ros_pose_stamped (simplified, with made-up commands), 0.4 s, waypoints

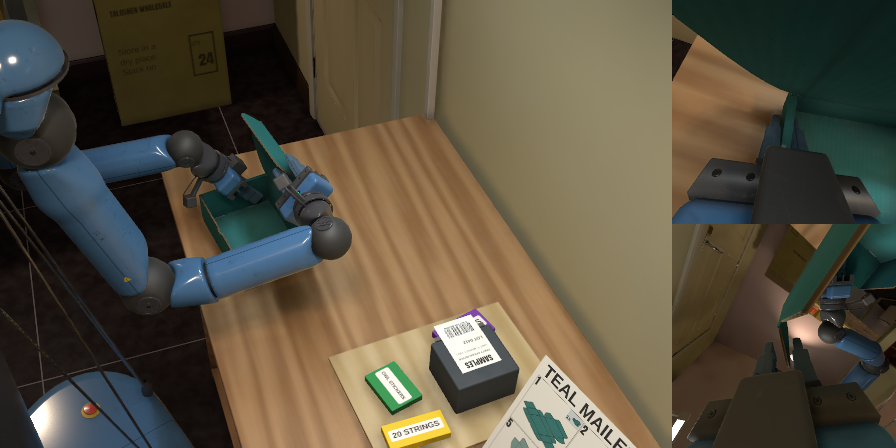R 513 -175 255, 24 97 -7, -71 13 -70, 26. L 544 27 32, 60 -9 -80, -16 -99 -1, 13. Base. Camera -157 -1283 1331, 42 59 -69, 81 -59 -2
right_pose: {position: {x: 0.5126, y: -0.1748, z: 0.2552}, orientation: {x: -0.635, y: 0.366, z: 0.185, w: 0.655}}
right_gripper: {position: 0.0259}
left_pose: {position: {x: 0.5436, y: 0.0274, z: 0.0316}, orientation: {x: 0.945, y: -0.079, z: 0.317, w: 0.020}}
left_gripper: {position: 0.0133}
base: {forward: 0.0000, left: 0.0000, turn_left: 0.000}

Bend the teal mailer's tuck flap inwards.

right_pose: {position: {x: 0.5828, y: -0.1585, z: 0.2552}, orientation: {x: -0.652, y: 0.332, z: 0.219, w: 0.645}}
left_pose: {position: {x: 0.5924, y: 0.0473, z: 0.0312}, orientation: {x: 0.948, y: -0.028, z: 0.318, w: 0.003}}
left_gripper: {position: 0.0063}
base: {forward: 0.0001, left: -0.0001, turn_left: 0.000}
